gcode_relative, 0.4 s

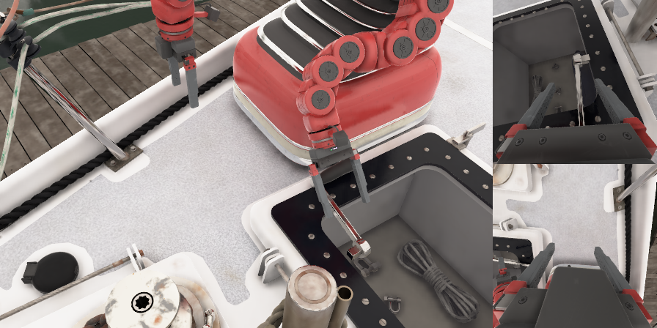R 506 91 316, 0 0 -100, 0 -100 0, 80. L 295 419 143, 3 67 -74, 99 -13 -7, 80. Camera 768 808 877, -34 -60 -73, -86 50 -1

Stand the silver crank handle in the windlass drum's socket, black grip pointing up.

T2 G91 G1 X1.7 Y1.2 Z-36.5 A0.0 B0.1 C-0.5 S27.7
